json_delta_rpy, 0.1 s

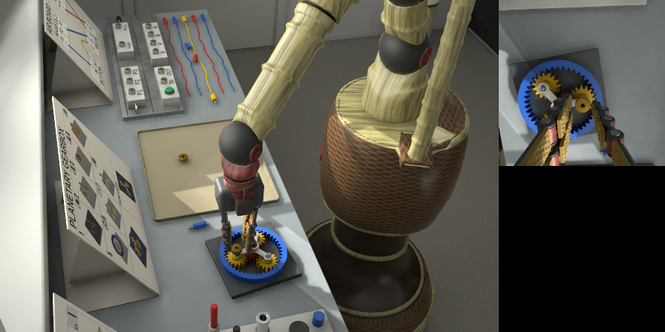R 373 513 89, 0 0 -100, 92 40 0, 29. Base. Camera 265 1357 1085, 8 -73 -67, -99 -14 4

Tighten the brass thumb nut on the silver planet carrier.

{"arm": {"rotation": {"roll": -0.1, "pitch": -0.1, "yaw": 12.5}}}
